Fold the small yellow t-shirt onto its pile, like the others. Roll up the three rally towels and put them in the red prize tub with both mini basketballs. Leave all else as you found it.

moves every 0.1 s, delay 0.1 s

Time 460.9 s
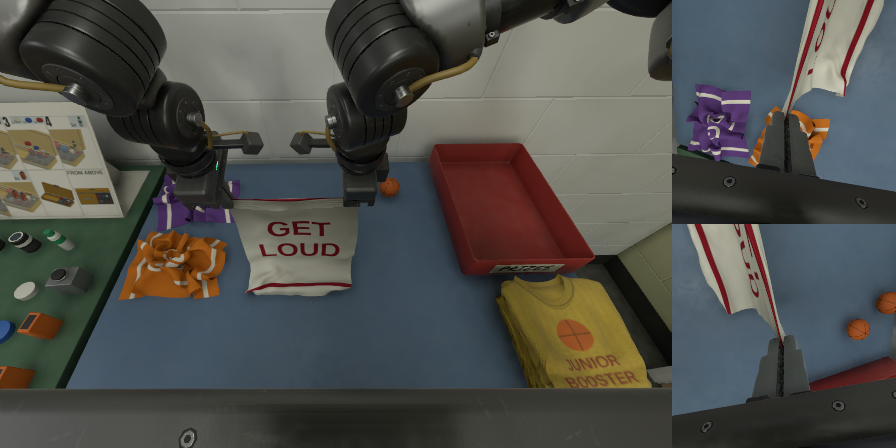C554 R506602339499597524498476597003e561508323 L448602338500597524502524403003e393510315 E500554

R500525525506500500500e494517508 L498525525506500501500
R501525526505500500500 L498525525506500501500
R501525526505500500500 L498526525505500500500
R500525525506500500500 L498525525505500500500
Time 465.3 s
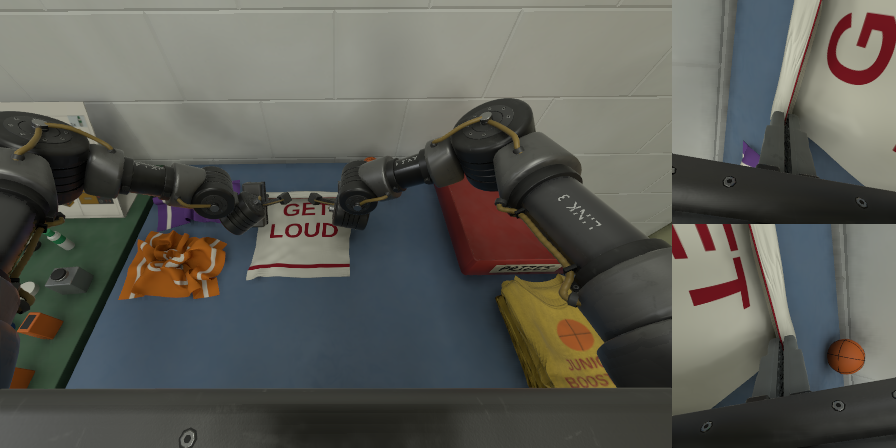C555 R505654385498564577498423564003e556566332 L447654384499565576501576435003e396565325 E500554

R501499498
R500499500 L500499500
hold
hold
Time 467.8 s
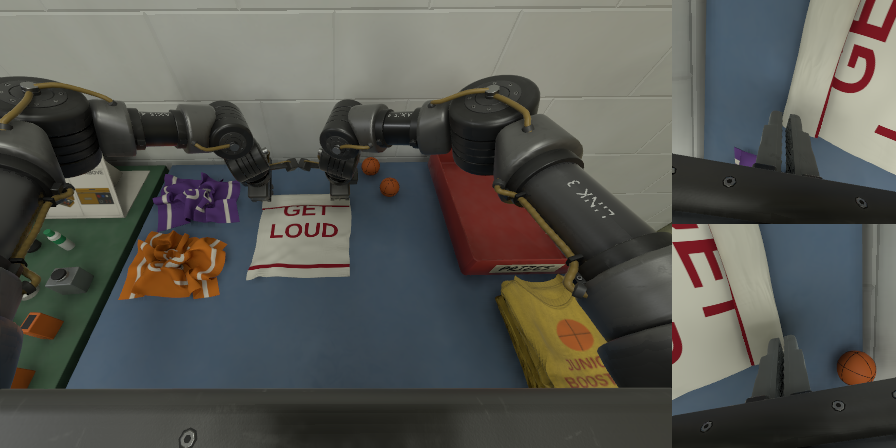C554 R499646388500592538497462592003e547558332 L452646387499592538502538408006e407555330 E500554

R493502511486500500500 L507500512486500500500
R495501508490500500500 L505500508490500500500
R497505505492501500500e458508485 L504500506492500500500
R498503506493502500500e459509483 L503500506493500500500
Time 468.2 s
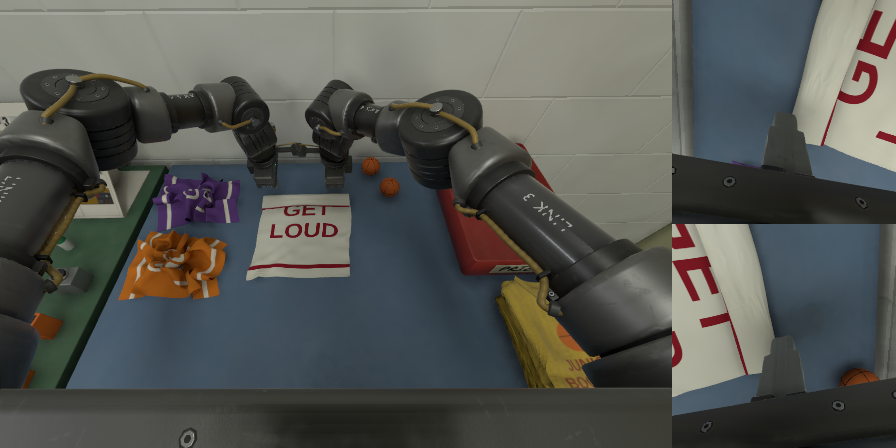C555 R497648391500598522498478597000e530561327 L455646391499597523502523403000e418555332 E500554

R496495507495500500500e467510484 L503499505494500500500
R496492505497499500500e482506491
L501500501
hold
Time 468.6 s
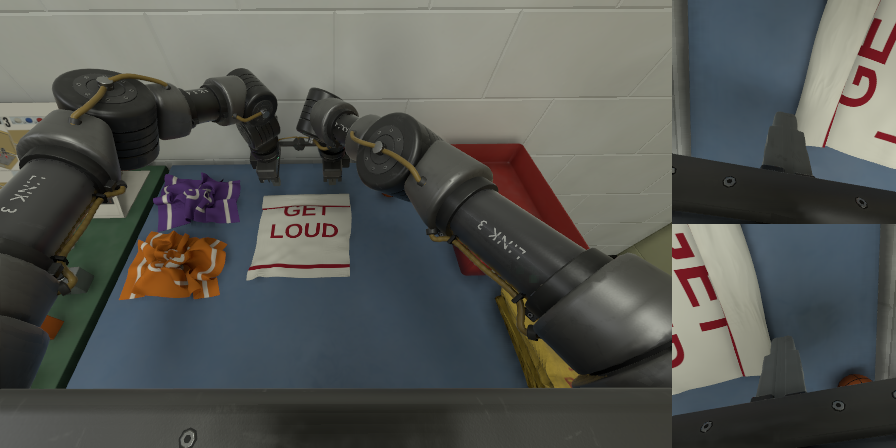C555 R496646393500599517497483598000e521564323 L456646392499599517502517402000e424556333 E500554

hold
hold
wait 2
R501501501 L500500501
hold
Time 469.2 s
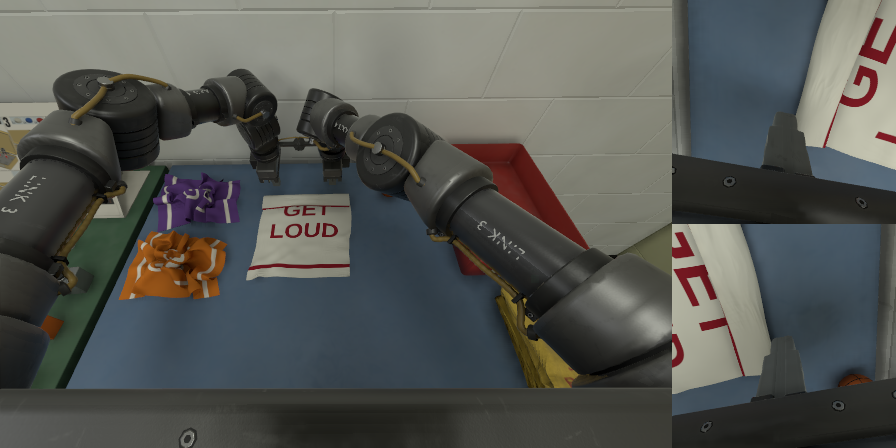C555 R496646394500598517498483598000e521564323 L456646393499598517502517402000e424556333 E500554

hold
hold
R499500499e502496502 L500499499 B501500500
R500500497e505493504 L500499497 B503500500
R500500494 L500500494 B506500500
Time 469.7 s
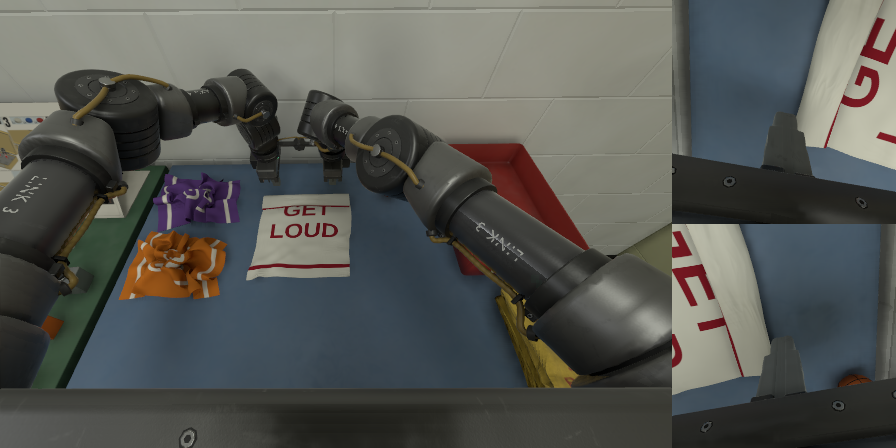C554 R496647394500598517498483598000e522563324 L456646393499598517502517402000e424556334 E500554

R500500491 L500501491 B509500500
R501500488 L500500489 B512500500
R501500487 L500500487 B513500500
R500500485 L500500485 B514500500
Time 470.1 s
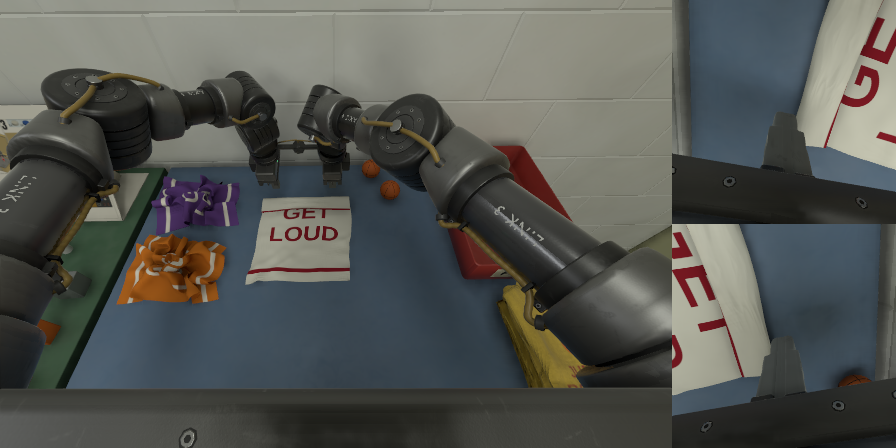C555 R496647390500598518498482598000e529557328 L456646389499598518502518402000e419555334 E500554

R500500485 L501500485 B514500500
R500499485 L501499486 B514500500
R500500487 L500500487 B513500500
R500500490 L500500489 B510500500
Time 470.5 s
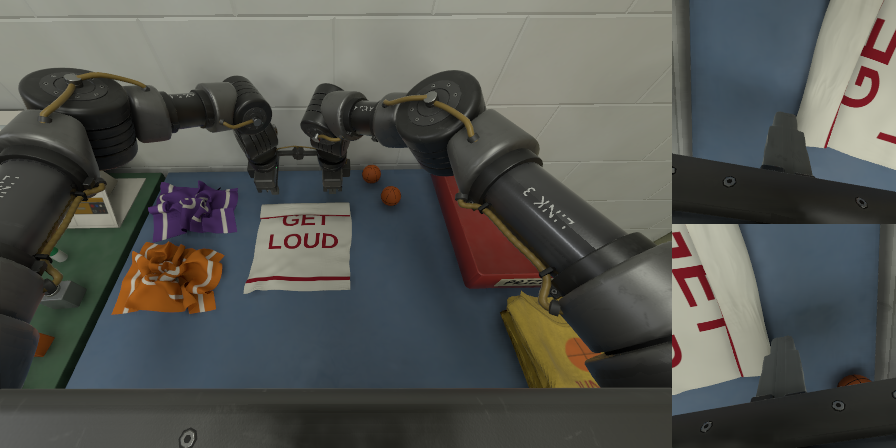C555 R496647384500598518498482598000e535554330 L456646383499598518502518402000e415555333 E500554

R501499492 L500500492 B507500500
R500499495 L500499495 B504500500
hold
R500500499
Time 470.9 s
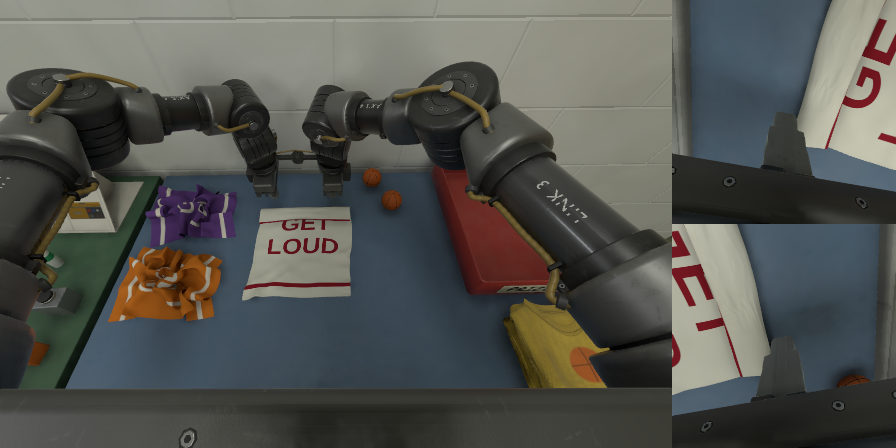C555 R496646381500598518498482598000e537553330 L456646380499598517502517402000e413554332 E500554

hold
L500500500
hold
hold
R500506500497500500500 L500507501497500500500
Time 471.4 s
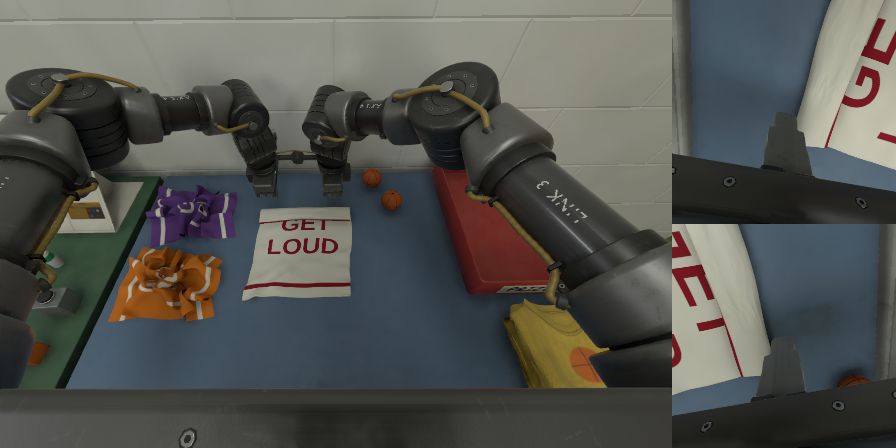C555 R496647381500598517498483598000e537553330 L456646380499598517502517402000e413554332 E500554

R500514501495500500500 L500513502495500500500
R499519502493500500500 L500518503494500500500
R500519503493500500500 L500518504494500500500
R499517502494500500500 L500518503493500499500
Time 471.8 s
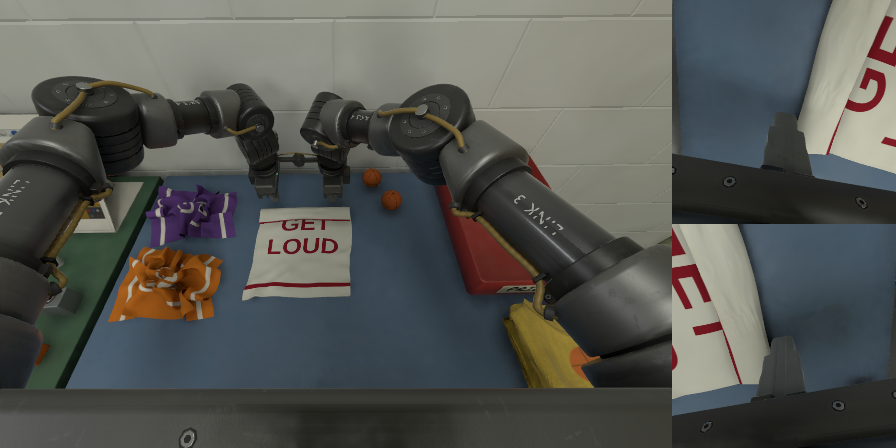C555 R496653382500600509498491600000e528561326 L456653381499600510502510400000e419559332 E500554

R499515501495500500500e475525485 L500516502494500499500
R499510497497500500500e490511494 L500511497496500500500
R501504493 L501505493
R501500491 L500500492
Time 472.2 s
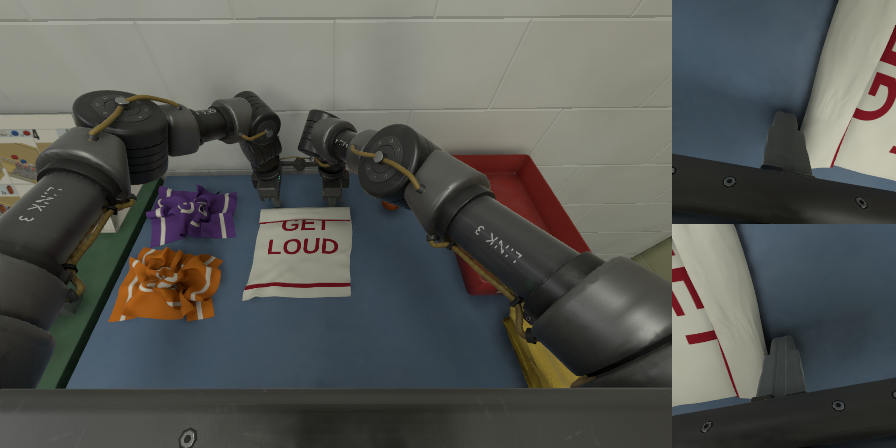C555 R496658381499600504498496600000e523567323 L456657381500600503502503400000e424562333 E500554

R501497492 L500497493
R500495492 L500494492
R500492491 L501492490
R500490489 L501490489
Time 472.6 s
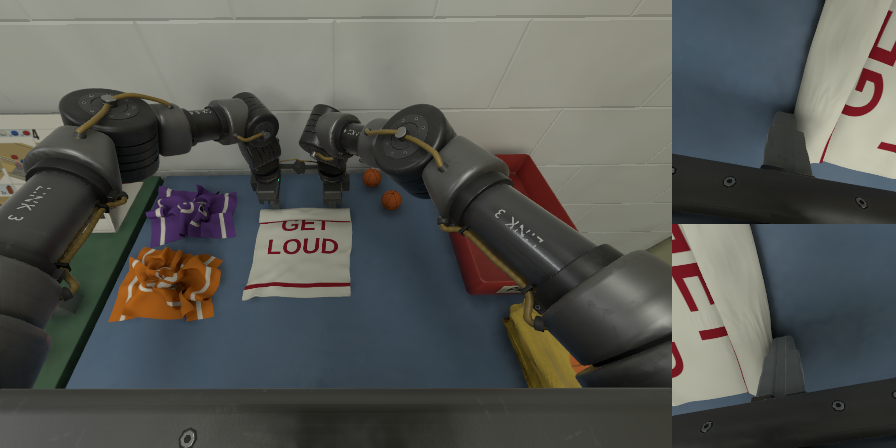C555 R496656378500600504498496600000e529562326 L456656377500600504502504400000e420561332 E500554

R501490487 L500491487
R501493487 L500493487
R501496488 L501496488
R500498489 L501498489
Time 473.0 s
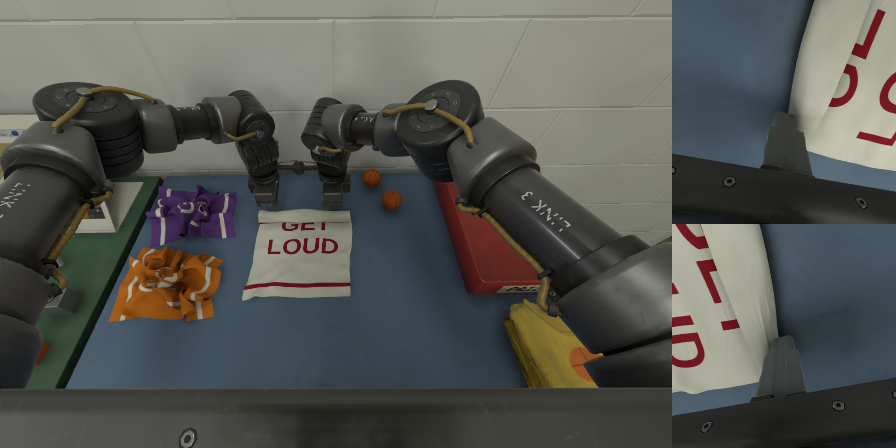C554 R496653373499600504498496600000e535557329 L456653373500600504502504400000e416559332 E500554

R501498490 L500499490
R500498493 L500499494
R500499497 L500499497
hold
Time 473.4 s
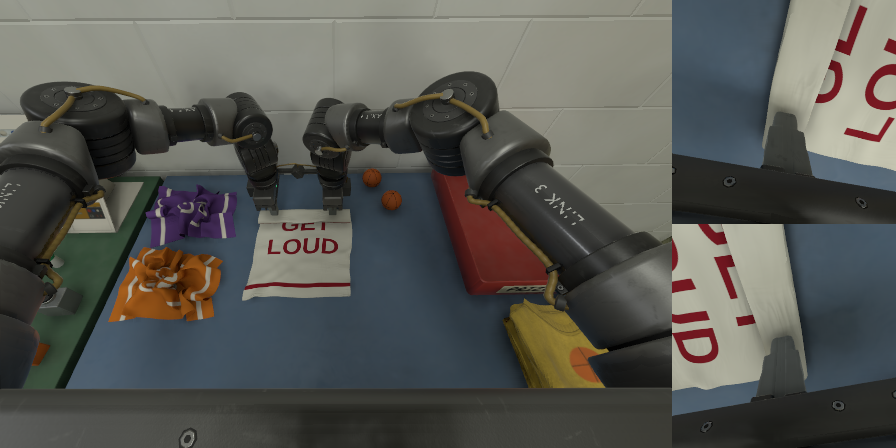C554 R496652370499600504498496600000e538556330 L456652370500600504502504400000e414558332 E500554

L500500500
hold
hold
hold
R500500510 L500499511
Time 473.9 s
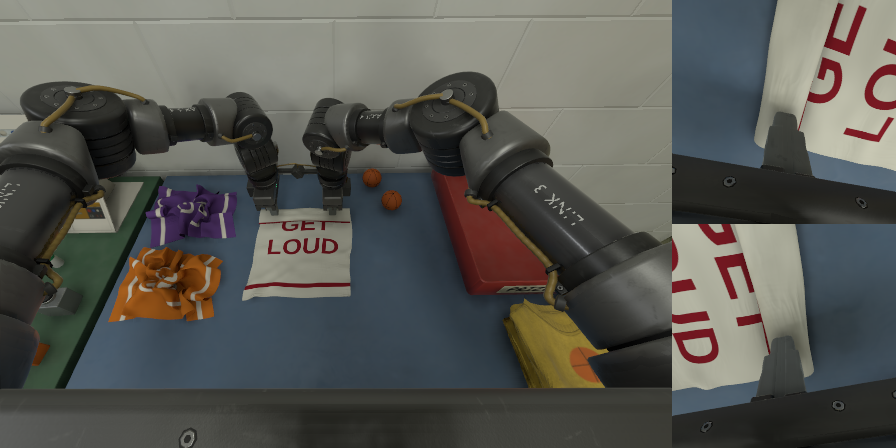C555 R496652370499600504498496600000e538556330 L456652370500600504502504400000e414558332 E500554

R500500521 L499499522
R500500528499500499500 L499499529
R499500526 L499501527
R497506517501500500500 L500508518
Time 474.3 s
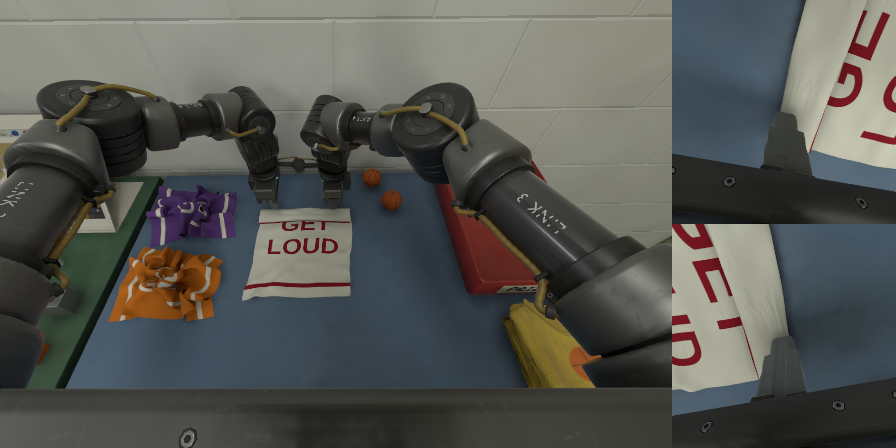C555 R496653378500600502498498600000e525562325 L456652378500600503502503400000e421559333 E500554

R498514507 L500515507
R501516500 L500515500
R501511498500500500500 L500510498
R500505497 L500505496
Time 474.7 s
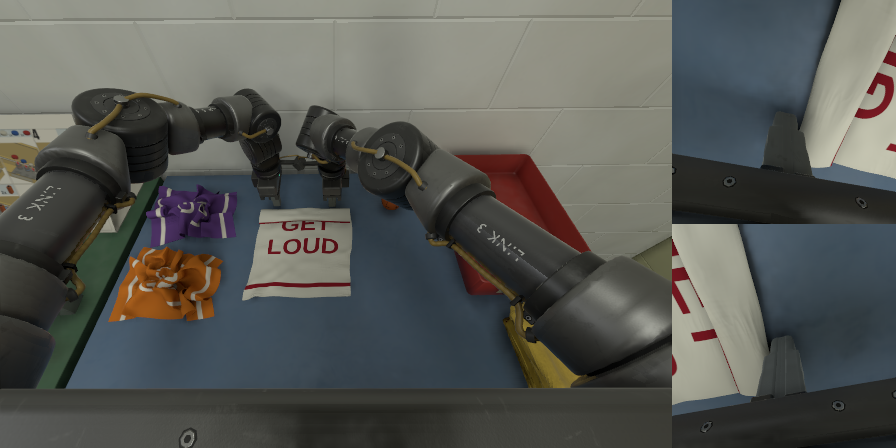C555 R496657381500600504498496600000e522568323 L456657381500600503502503400000e425562333 E500554

R500502494 L500502493
R500500493 L500499493
R501498492 L501498492
R501497491 L501496492
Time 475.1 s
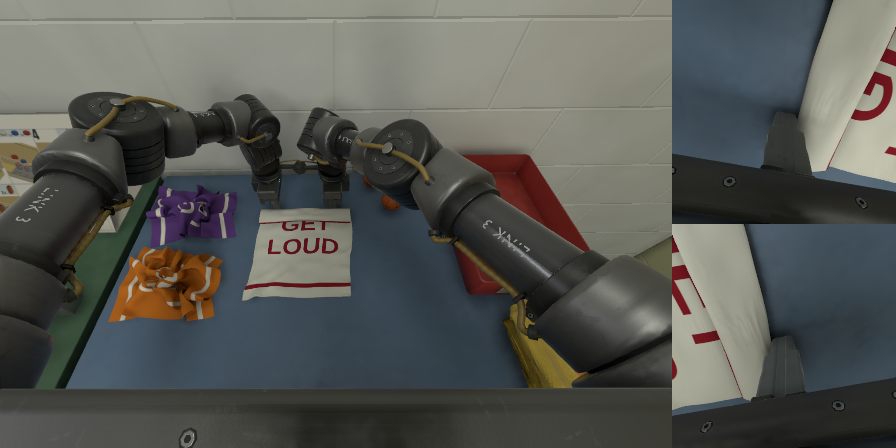C555 R496658379500600504498496600000e525566325 L456658379500600504502504400000e422562333 E500554

R501494491 L500494491
R500491491 L500492491
R500490490 L500490490
R501490489 L501490489
